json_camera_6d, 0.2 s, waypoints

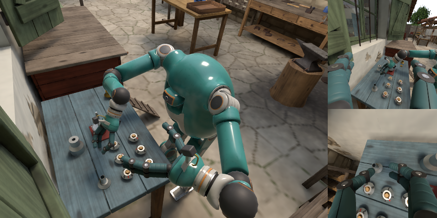R -264 162 815, -39 91 11, -71 -38 59, 31, tips 0 -26 145, 12 22 146, -12 22 146. L -38 88 492, -78 -41 47, 62 -52 58, 126, tips 0 75 145, 12 -74 147, -12 -74 147. Base. Camera 852, 6 -73 -68
{"right": {"position": [-0.264, 0.162, 0.815], "rotation": [-0.582, -0.148, -0.800, -0.715, -0.376, 0.590], "gripper": 0.031, "thumb": [0.000, -0.026, 0.145], "index": [0.012, 0.022, 0.146], "middle": [-0.012, 0.022, 0.146]}, "left": {"position": [-0.038, 0.088, 0.492], "rotation": [-0.008, -0.750, -0.661, 0.622, -0.521, 0.585], "gripper": 0.126, "thumb": [0.000, 0.075, 0.145], "index": [0.012, -0.074, 0.147], "middle": [-0.012, -0.074, 0.147]}, "base": [0.000, 0.000, 0.000]}

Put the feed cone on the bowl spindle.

{"right": {"position": [-0.257, 0.225, 0.809], "rotation": [-0.632, -0.146, -0.762, -0.609, -0.515, 0.604], "gripper": 0.034, "thumb": [0.000, -0.026, 0.145], "index": [0.012, 0.025, 0.146], "middle": [-0.012, 0.025, 0.146]}, "left": {"position": [-0.037, 0.087, 0.492], "rotation": [-0.006, -0.751, -0.661, 0.622, -0.520, 0.586], "gripper": 0.126, "thumb": [0.000, 0.075, 0.145], "index": [0.012, -0.074, 0.147], "middle": [-0.012, -0.074, 0.147]}, "base": [0.000, 0.000, 0.000]}
